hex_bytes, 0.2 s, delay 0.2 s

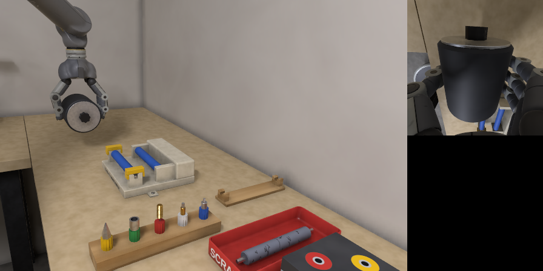R -402 238 974, 0 100 0, 85 -1 53, 103, tips 0 -66 176, 30 60 178, 0 60 178, -30 60 178. Base. Camera 1175, 1 30 96, 100 -5 0

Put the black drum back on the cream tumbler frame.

5B88AD7DF8008008006CA800800800800800800800800800800800800800800800
